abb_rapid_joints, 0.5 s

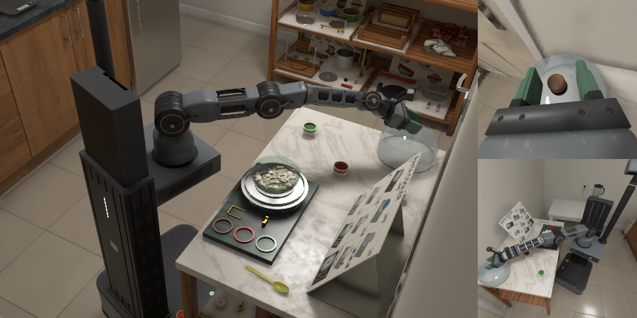R joints 36 77 23 -36 17 -140, 705 -506 145, 63 -67 -40, -73 -68 -1, 54. Torso joints 505. Base. Camera -742 -1157 1222, 52 55 -65, 74 -68 2
MoveAbsJ [35.9,76.8,23.5,-36.5,16.8,-139.9], vmax, fine, tool0;
g_MoveTo 53.5;
Set_torso [504.7];
Set_base [0.0,0.0,0.0];

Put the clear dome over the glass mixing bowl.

MoveAbsJ [35.9,77.0,23.1,-36.1,17.0,-140.3], vmax, fine, tool0;
g_MoveTo 7.4;
